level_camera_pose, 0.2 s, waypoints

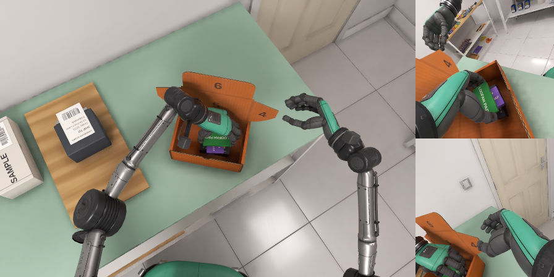R 235 765 366, -86 44 27, 24 -13 96, 27, tips 14 26 124, 21 68 125, 3 68 125, -13 69 122, -27 71 109. L 47 888 325, -1 100 -7, -100 -1 4, 79, tips 16 -2 125, 21 -96 126, 4 -96 125, -12 -96 122, -28 -93 108. Base. Camera 962, 2 94 35, 100 -2 0
R559691342414544527524487596027t500500500i500500500m500500500r500500500l500500500 L512722331499600493400499504079t500500500i500500500m500500500r500500500l500500500 B500500500

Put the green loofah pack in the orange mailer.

Rt499500500l500501500 L512724331499600493400499504065t500492500i500505501m500502500r500502500
